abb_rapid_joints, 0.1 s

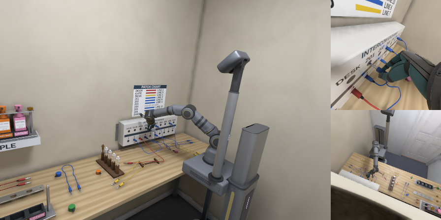R joints -31 48 -9 66 140 -65 -46, 621 124 191, 40 4 -92, 9 -100 0, 3, tips 13 29 105, 13 51 106, 6 38 53. Torso joints 578. Base. Camera -510 1081 777, 69 -68 -26, -68 -73 11
MoveAbsJ [-30.9,48.0,-9.4,65.8,140.4,-65.4,-45.8], vmax, fine, tool0;
g_MoveTo 2.6;
Set_thumb [12.9,29.3,104.6];
Set_index [12.8,51.2,106.1];
Set_middle [5.8,37.9,53.2];
Set_torso [577.7];
Set_base [0.0,0.0,0.0];

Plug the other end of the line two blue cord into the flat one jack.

MoveAbsJ [-30.2,49.6,-9.1,63.0,140.6,-66.0,-46.8], vmax, fine, tool0;
g_MoveTo 0.0;
Set_thumb [14.1,37.9,102.2];
Set_index [13.9,41.7,103.8];
Set_middle [5.3,37.9,53.1];
Set_base [0.0,0.1,0.0];
